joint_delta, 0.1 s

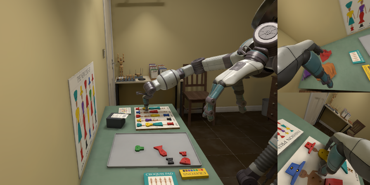R joints 87 65 -83 78 44 -81 112, 710 -686 16, 0 -3 -100, 3 -100 3, 31, tips 24 23 135, 25 92 137, 9 56 78. L joints 104 94 -60 141 71 -86 66, 498 417 403, 2 1 -100, -94 -35 -3, 119, tips 22 14 152, 30 -130 154, 6 -130 154. Torso joints 460. Base. Camera 783 1053 645, -1 -96 -26, -100 1 -2

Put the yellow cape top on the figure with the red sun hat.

R499499500495502503498502t500500500i499504503m500500500 L500497501500500497501500 B500500500
